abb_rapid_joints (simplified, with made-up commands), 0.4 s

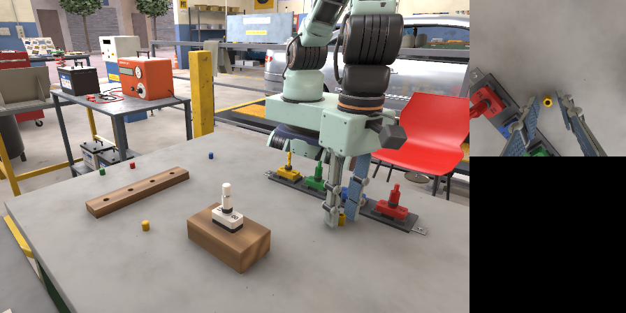R joints -52 44 -20 86 17 53 -42, 470 352 907, 0 0 -100, 93 -36 0, 34. Torso joints 358. Base. Camera 917 512 1201, -67 -63 -39, -68 73 -1
MoveAbsJ [-52.3,43.7,-20.2,86.2,17.1,53.0,-42.0], v10, fine, tool0;
g_MoveTo 34.4;
Set_torso [358.3];
Set_base [0.0,0.0,0.0];

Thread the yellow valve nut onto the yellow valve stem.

MoveAbsJ [-52.0,44.0,-20.0,86.1,17.3,53.0,-42.3], v10, fine, tool0;
g_MoveTo 0.4;
Set_base [-0.1,0.0,0.0];
